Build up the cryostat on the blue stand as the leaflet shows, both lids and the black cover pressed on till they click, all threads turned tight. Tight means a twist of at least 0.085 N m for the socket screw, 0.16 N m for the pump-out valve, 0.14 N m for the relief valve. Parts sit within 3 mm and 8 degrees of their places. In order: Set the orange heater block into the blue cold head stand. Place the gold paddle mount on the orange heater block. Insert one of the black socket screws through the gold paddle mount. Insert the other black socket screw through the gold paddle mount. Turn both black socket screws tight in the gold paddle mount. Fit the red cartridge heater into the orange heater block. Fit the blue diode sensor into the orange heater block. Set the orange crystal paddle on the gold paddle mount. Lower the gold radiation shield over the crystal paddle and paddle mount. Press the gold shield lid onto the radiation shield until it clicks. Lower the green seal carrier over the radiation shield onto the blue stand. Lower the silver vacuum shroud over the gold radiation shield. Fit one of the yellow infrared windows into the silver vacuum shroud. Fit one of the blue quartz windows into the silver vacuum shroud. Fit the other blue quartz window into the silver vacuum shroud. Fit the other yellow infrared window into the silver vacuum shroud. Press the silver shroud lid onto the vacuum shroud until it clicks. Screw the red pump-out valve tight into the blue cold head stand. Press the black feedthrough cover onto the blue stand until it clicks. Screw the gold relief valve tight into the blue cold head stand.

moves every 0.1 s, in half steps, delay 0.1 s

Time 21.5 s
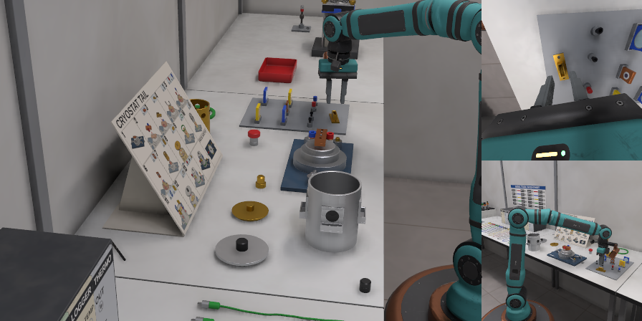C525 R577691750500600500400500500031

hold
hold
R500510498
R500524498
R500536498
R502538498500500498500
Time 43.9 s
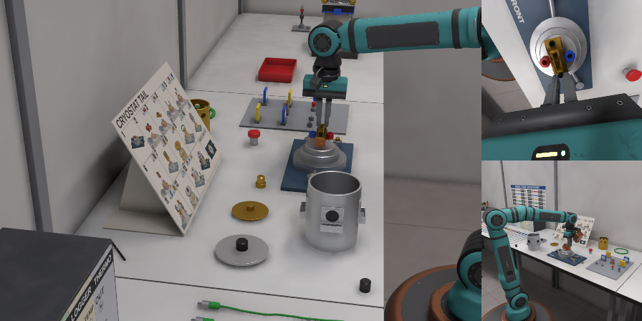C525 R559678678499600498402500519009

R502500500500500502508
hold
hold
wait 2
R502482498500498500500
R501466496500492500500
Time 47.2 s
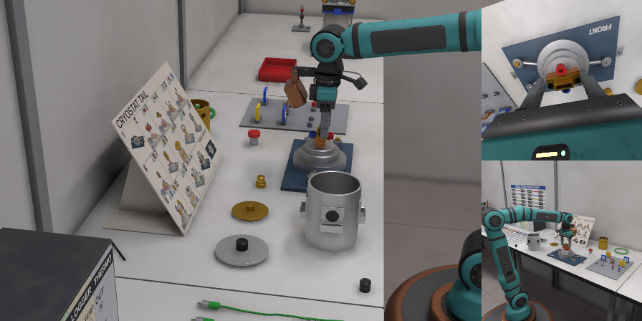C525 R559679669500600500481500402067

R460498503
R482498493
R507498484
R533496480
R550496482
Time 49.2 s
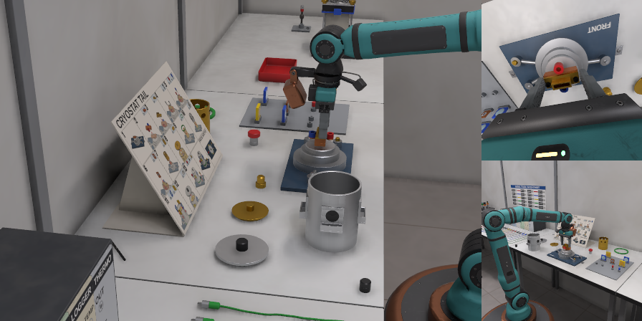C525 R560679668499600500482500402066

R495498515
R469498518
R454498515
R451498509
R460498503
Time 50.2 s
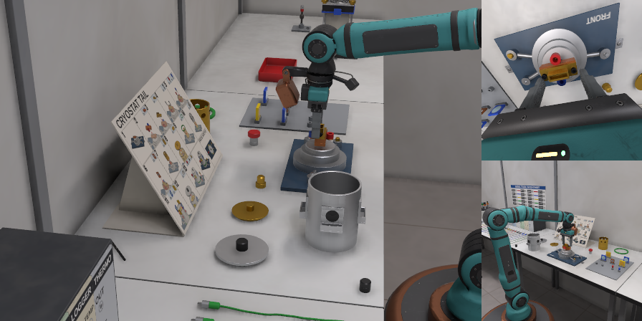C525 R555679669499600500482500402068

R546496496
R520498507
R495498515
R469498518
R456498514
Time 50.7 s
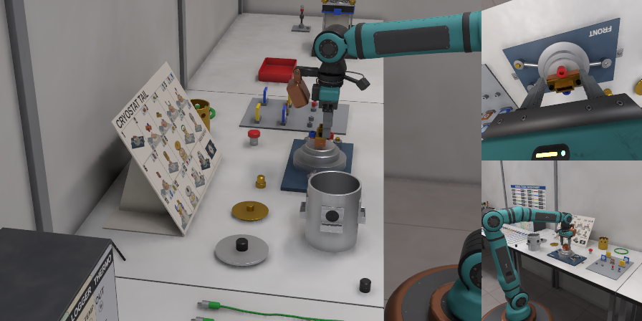C525 R560679669500600500481500402067

R451498509
R460498503
R482498493
R507498484
R533498480
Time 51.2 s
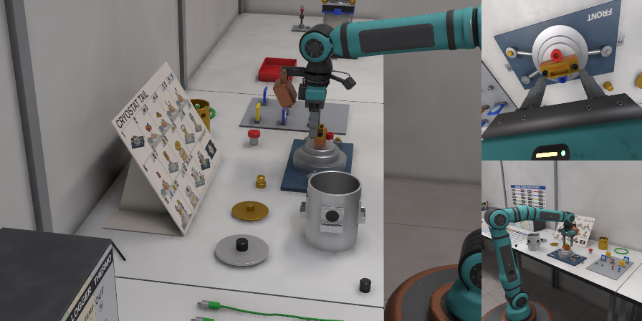C525 R553679670500600500481500402066

R550498482
R555498490
R546496496
R521496506
R497498515
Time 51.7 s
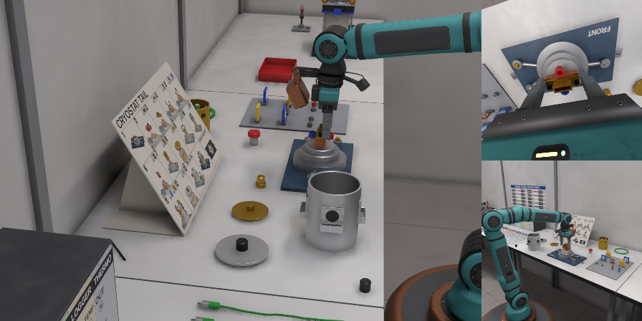C525 R561679668499600500482500402066

R471498518
R454500515
R449498510
R458500504
R484498493
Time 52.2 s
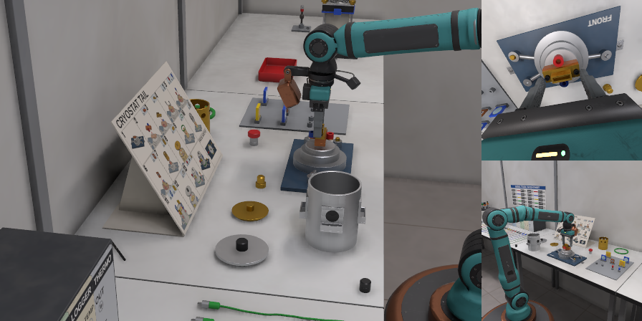C525 R554679670500600499482499402066

R509498484
R533496480
R548496483
R547498491
R534496498
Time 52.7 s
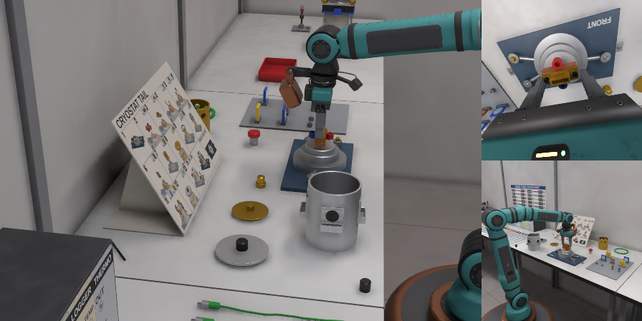C525 R557679669499600500482500402067

hold
hold
hold
R501498506
R496498513
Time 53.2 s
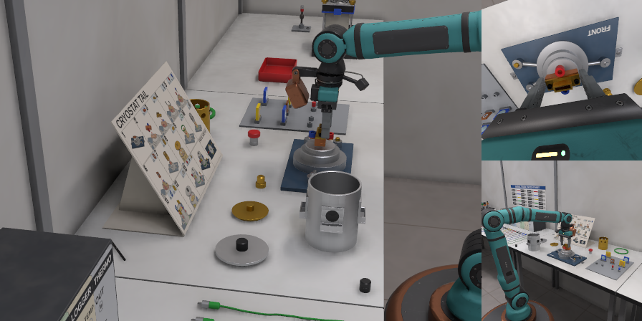C525 R560679669500600500481500402066

R479498516
R462498515
R453500511
R460498503
R482498493
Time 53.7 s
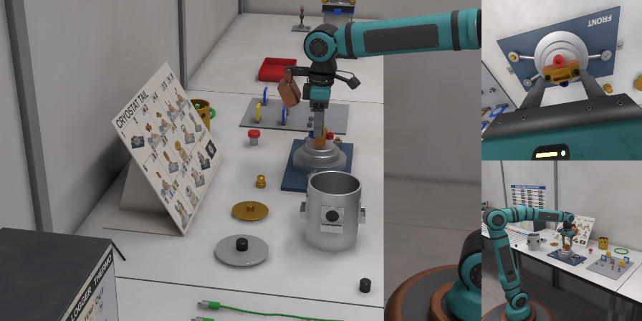C525 R554679670500600499482499402066

R507498484
R533496482
R550496484
R555498490
R546496496
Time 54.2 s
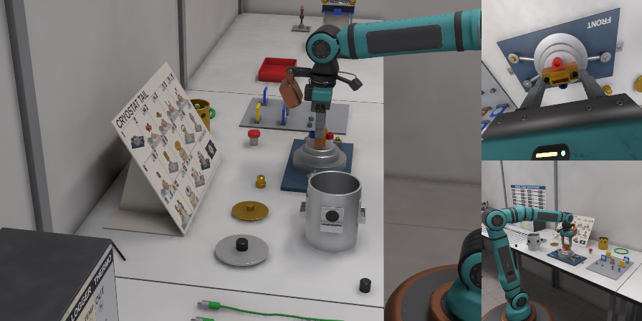C525 R557679669499600500482500402067

R517498505
R492498514
R470498516
R459498512
R459498508
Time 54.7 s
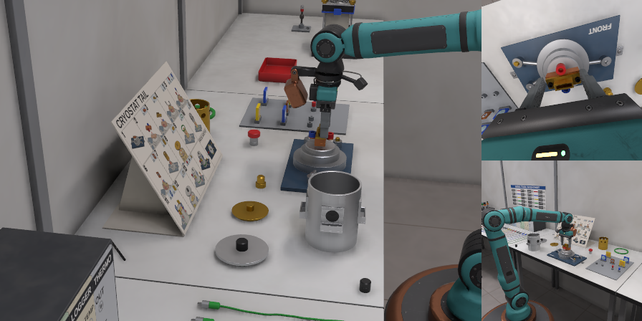C525 R559679669500600500482499402067

R468498502
R487498494
R508498488
R528498487
R541498488
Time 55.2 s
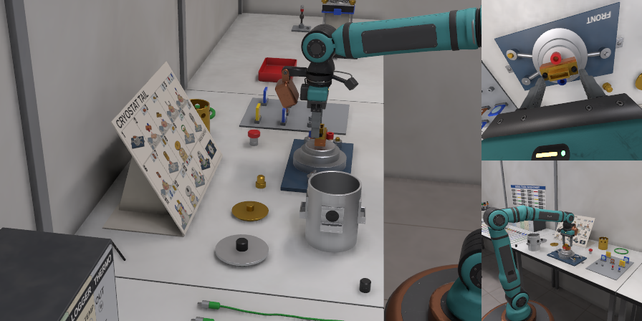C525 R554679669500600500481500402067

R543498492
R536496497
R517496505
R496498511
R476498513
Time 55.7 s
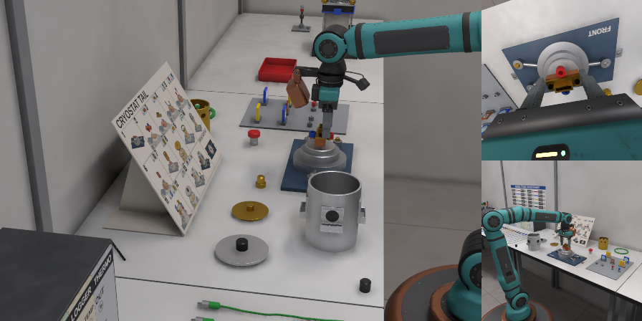C525 R561679669499600500481500402066

R463500511
R461500509
R468498502
R487498494
R506498489
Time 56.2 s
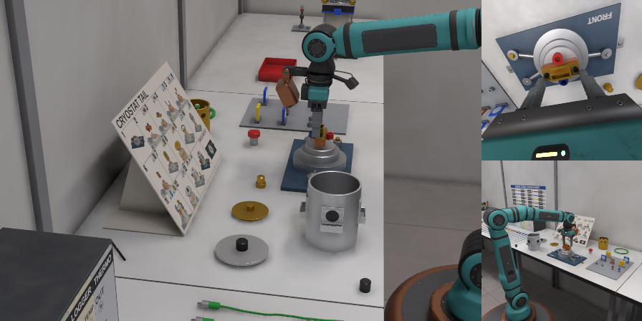C525 R554679670500600499482499402066

R528496487
R541496488
R543496492
R536496497
R517498505
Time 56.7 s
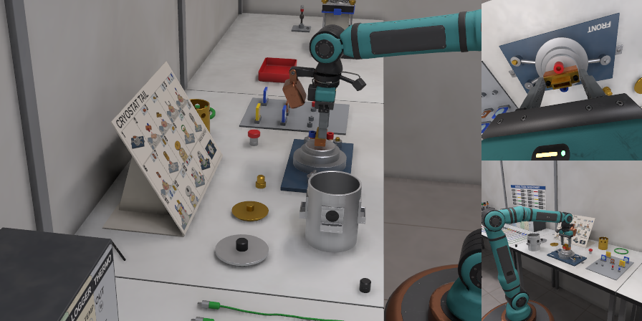C525 R559679669499600500482500402066

R498498511
R476500513
R463498511
R459498510
R466498502
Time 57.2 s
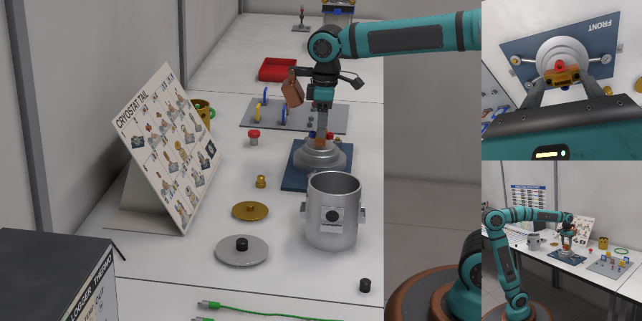C525 R557679670500600499482499402067

R485498495
R506498489
R530496486
R541496488
R545498492
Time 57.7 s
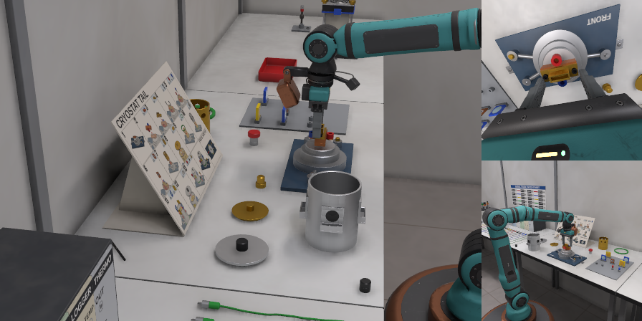C525 R555679669500600500482500402067

R536498497
R517498505
R496498511
R476498513
R463498511
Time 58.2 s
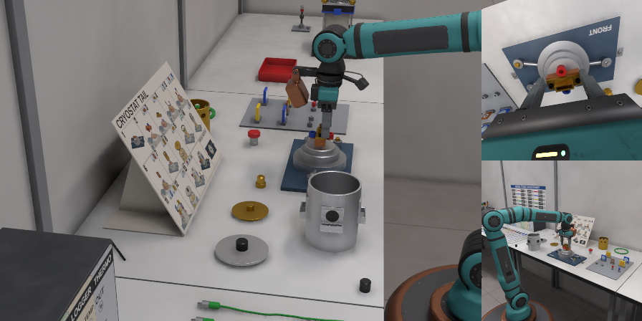C525 R560679669500600500482500402067

R459498510
R466498502
R485498495
R506498489
R528496487
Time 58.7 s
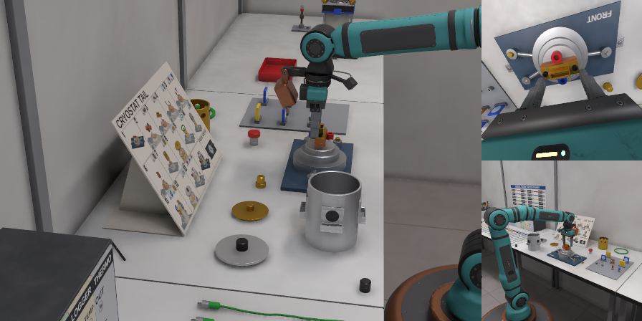C525 R553679670500600500482500402066

R541498488
R539498493
R528496497
hold
R506498501
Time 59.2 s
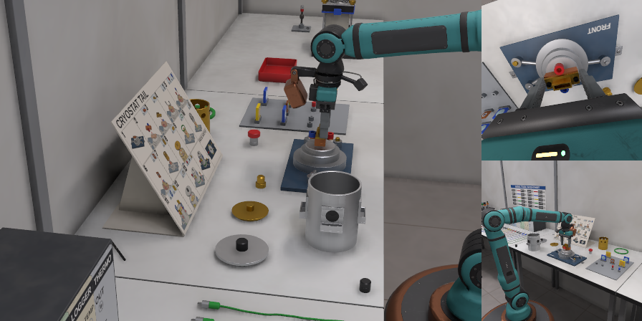C525 R559679669499600500482500402066

hold
hold
hold
R502478500500502500500
R500460498500508500500
R498458490500532500500
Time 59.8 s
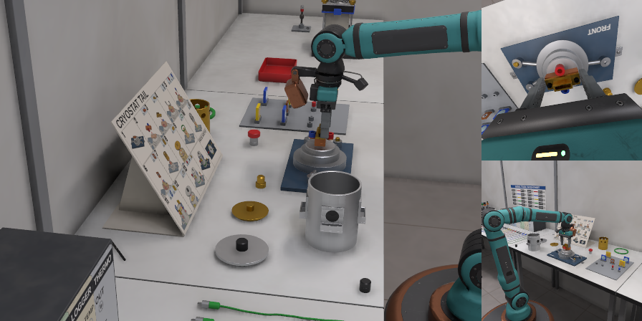C525 R560679669500600500481500402066

R494472481500560500500
R494488475500582500500
R493494473500590500500
R493496472500592500500
R491498472500588500460
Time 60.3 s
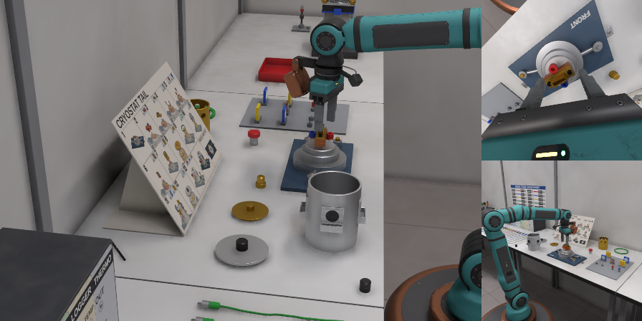C525 R558674665500600500444500417066

R493498477500574500460
R494498482500556500460
R500498490500534500462
hold
hold
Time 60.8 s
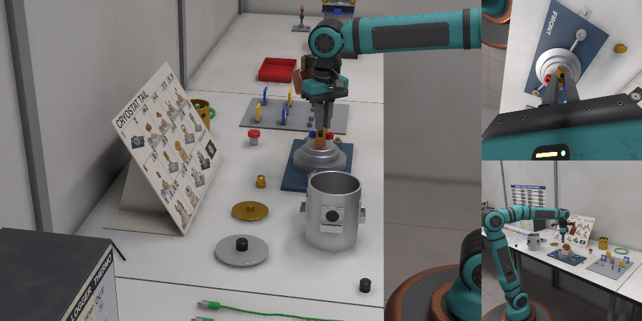C525 R557673661500600500411500455003

hold
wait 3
R501506498
R501514498
R503522499
R503524499
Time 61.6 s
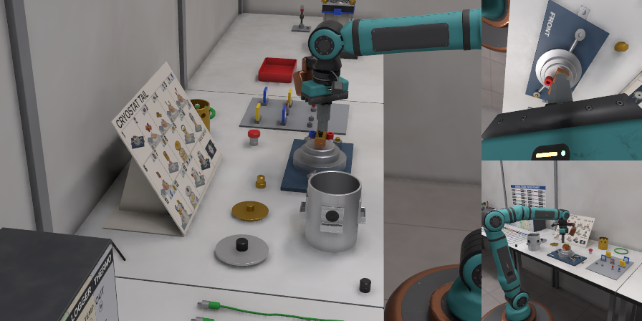C525 R557675661500600500410500457000

R502524501
R502522501
R502522501
R503526499
R503534499
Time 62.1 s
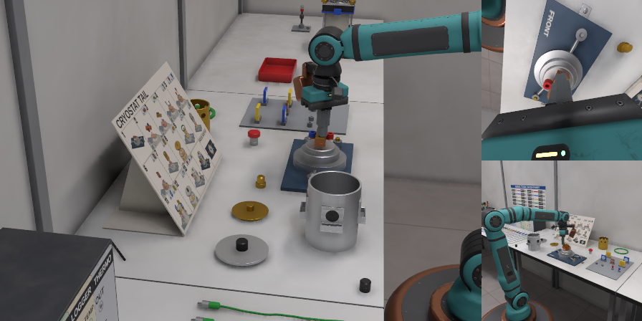C525 R557678661499600500410500457000

R501540498498504499500
R498542499498534499500
R496542498497570496500
R494542498497596497500
R494542500497608497500
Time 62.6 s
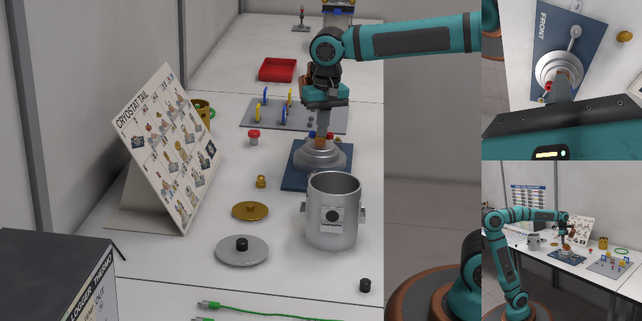C525 R556678661498600501402499478000

R494542501496610497500
R494542502496612498500
R492542501496612499500
R492540503497606499500
R494522501497576499500
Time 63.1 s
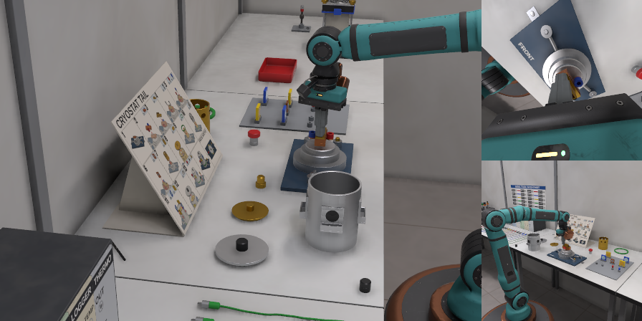C525 R555678661499600501415499553000

R494502499497542500500
R496482498
R496464499
R501462499
hold
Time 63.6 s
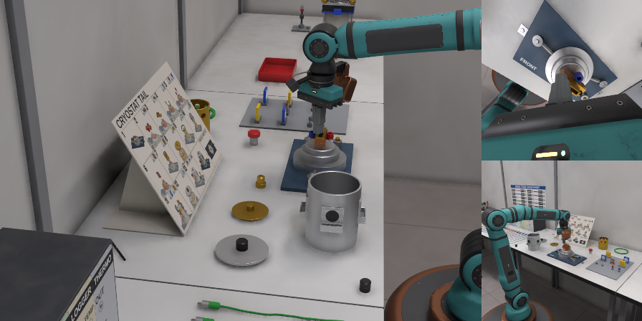C525 R554675661501600500432500573000

hold
hold
hold
R503496506500488500500
R505496513500472500500
R506498522500450500500
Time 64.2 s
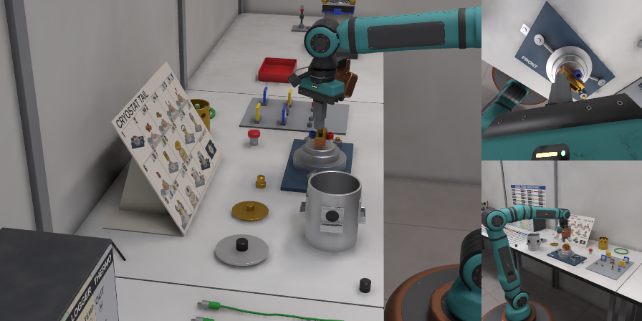C525 R554673661500600500430500571000

R506498530500434500500
R509498536500420500500
R509498539501414502500
R511498539501410502500
R510498539501410502500
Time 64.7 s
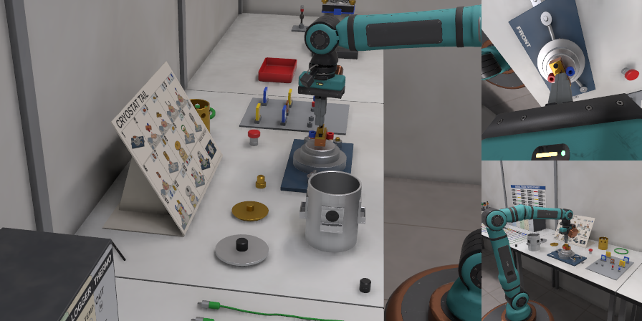C525 R556673668500600500404500527000

R509498541500410500500
R509498539502414500500
R508502535502426500500
R508508524502442500500
R506518514500464500500
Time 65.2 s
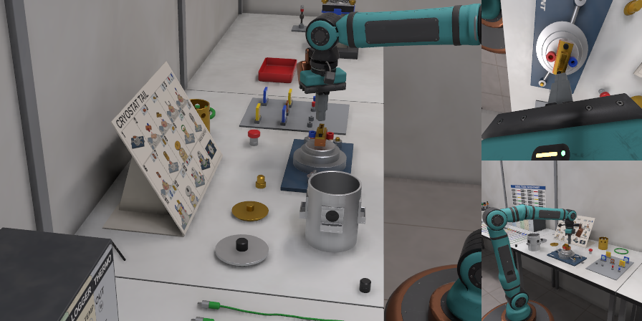C525 R557674676500600500406500467000

R504528506
R502530501
R503526499
R503522499
R503526499
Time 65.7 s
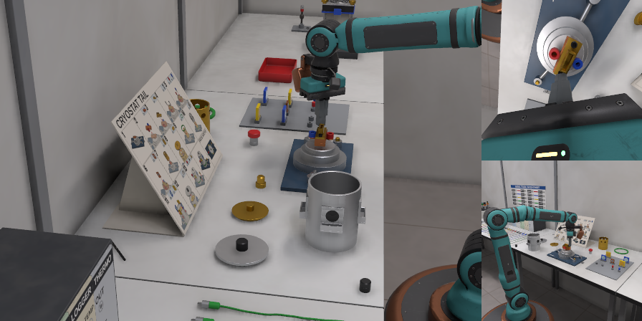C525 R557678678500600500410500456000

R503534499
R503540499500506500500
R504542500501536498500
R506542501501570498500
R508542501499596497500
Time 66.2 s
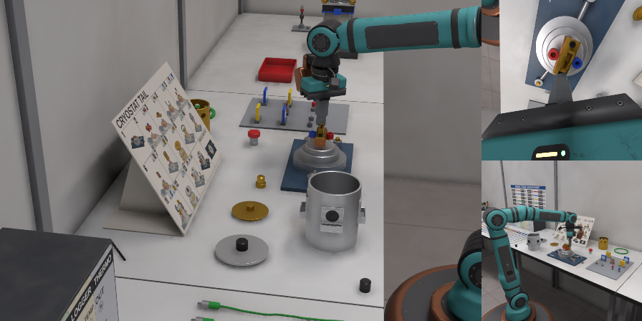C525 R558678678499600500406499465000

R510542501499608498500
R510542500500612498500
R510542498500612496500
R510542496499612496500
R509540495499606496500
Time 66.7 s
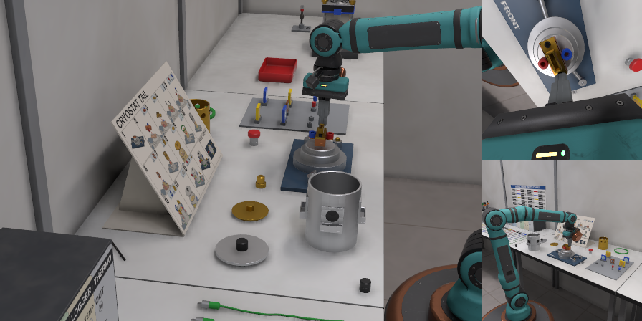C525 R559678678498600500408499539000

R509522495501578497500
R506502495
R504482496
R504464496
R503462497
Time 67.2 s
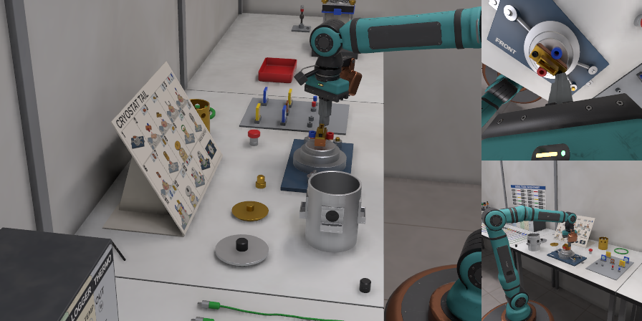C525 R560677677500600500432499573000

R504472498
hold
hold
hold
R500498492500488500500
R498498485500472500500
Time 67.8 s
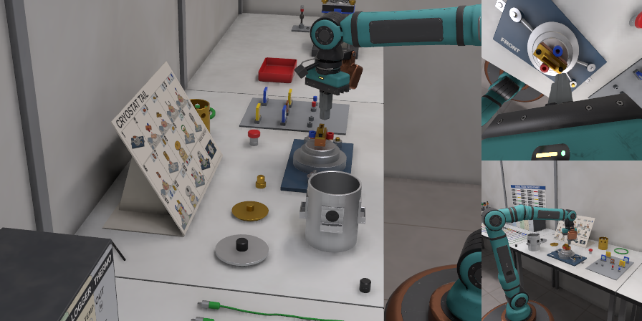C525 R560673677500600500432500573000

R495498470500450500500
R494498462500432500500
R492498452500418500500
R492498448500410500500
R492498448500410500500
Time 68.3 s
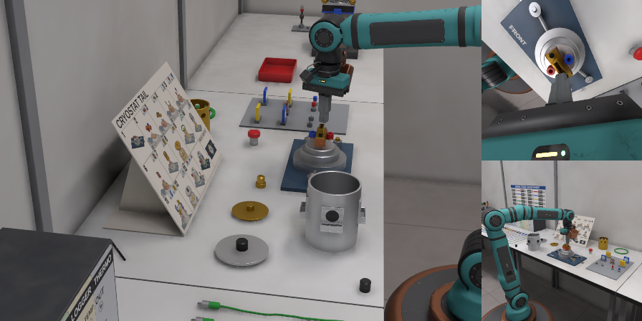C525 R558673671500600500410500545000

R491498450500412500500
R494502456498424500500
R494508466498442500500
R497518480498464500500
R499528490
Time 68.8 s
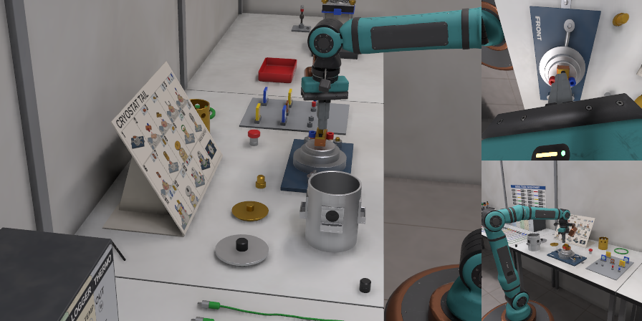C525 R556674662500600500401500487000

R501530496
R502528498
R502522500
R502526500
R502534500
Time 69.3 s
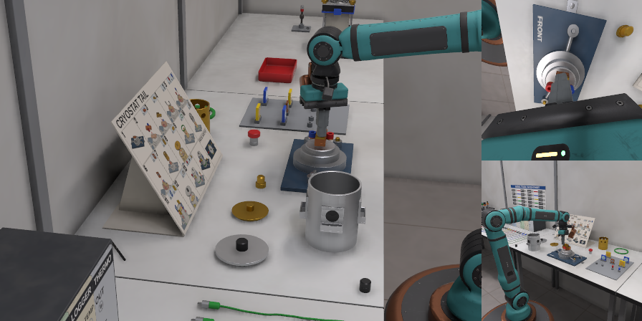C525 R556678661500600500402500479000

R502540500500506500500
R500542500498530500500
R498542500498558498500
R496542499496580497500
R496542500496590498500
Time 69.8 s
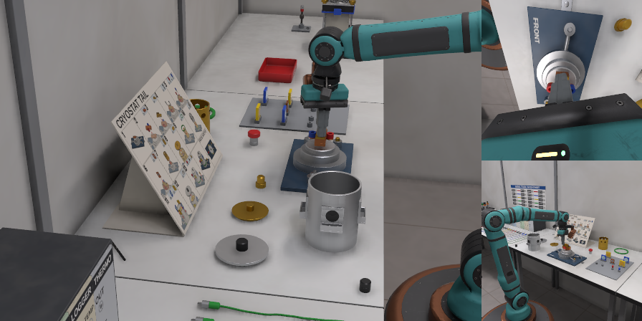C525 R556678661498600501400499492000

R496542500496592498500
R494540501498588498500
R496522499498564499500
R497502499
R497482499
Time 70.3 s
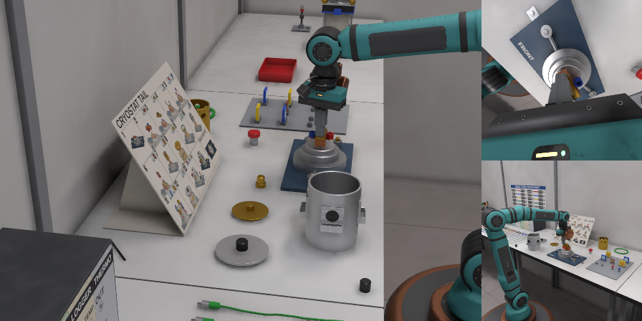C525 R555678661500600502413499550000

R499464498
R502462499
R504472500
hold
hold
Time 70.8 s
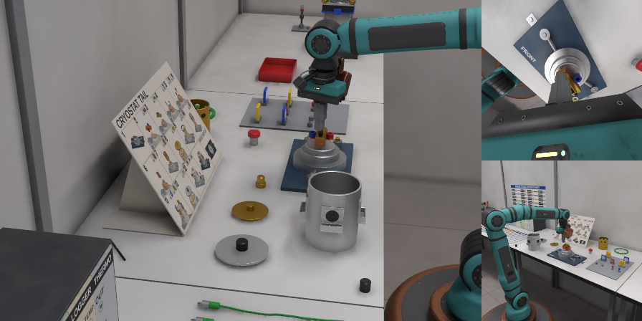C525 R555674661500600500416500554000

R502498499
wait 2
R504498509500486500500
R507498522500470500500
R508498540500448500500
R511498553500430500500
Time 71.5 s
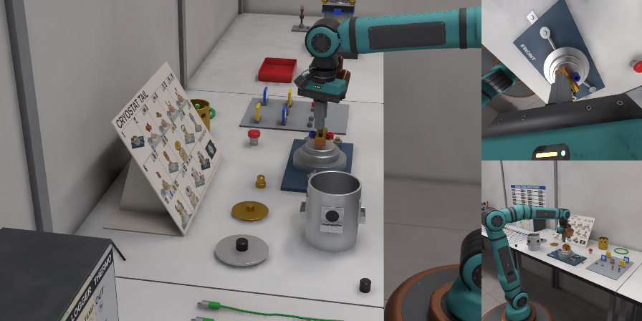C525 R555673662500600500413500549000

R514498562500418500500
R516498564500414500500
R514500558500424500500
R512506545500438500500
R507518528502462500500
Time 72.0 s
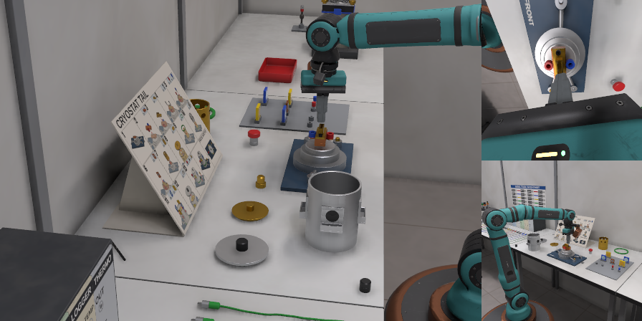C525 R557673674500600500400500496000

R504528513
R504524503
R502514498
R502508498
R502512498
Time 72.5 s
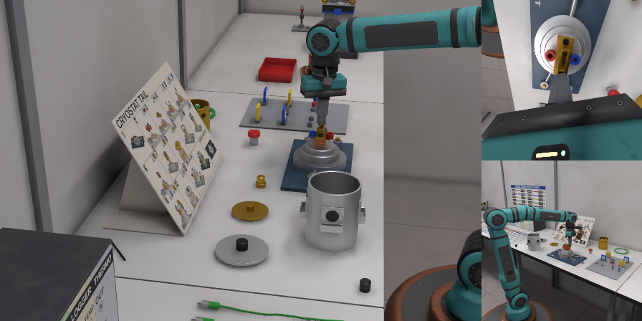C525 R558678678500600500402500480000

R502518500
R502526500
R502534500
R502540500500504500500
R504542501498528500500
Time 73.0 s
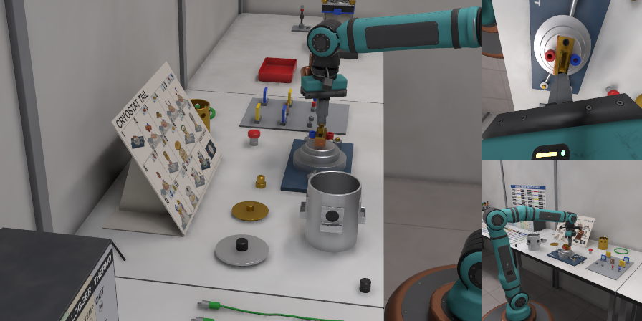C525 R558678678499600500402499480000

R506542499498556498500
R508542499500580498500
R508542501500590496500
R508542500500592496500
R508538499499586496500
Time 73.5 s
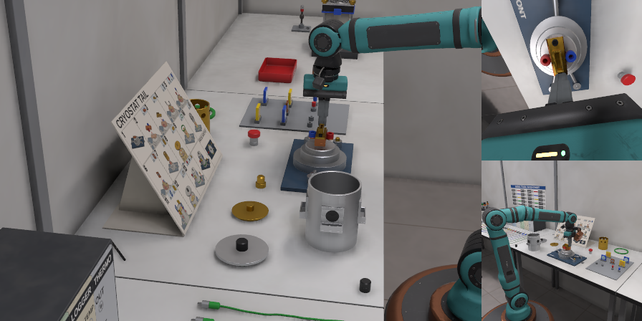C525 R558678678498600500401498517000

R508522498501562496500
R505502498
R503482498501514497500
R503464498
R504460500
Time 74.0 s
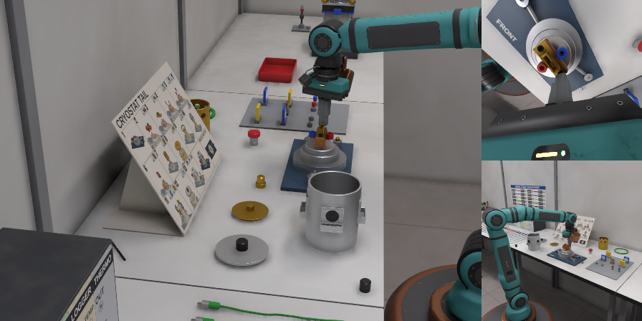C525 R559678678500600500416500554000

R504472499
hold
hold
hold
R505500526500506500530
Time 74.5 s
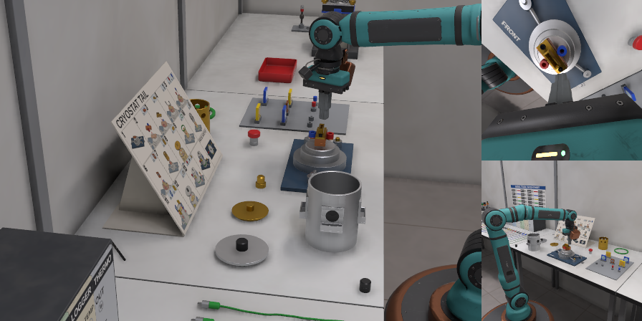C525 R559673678500600500416500555000

R506504556500512500500
R506508592500518500500
R506512615500522500500
R506512627500526500500
R507512632502526499500
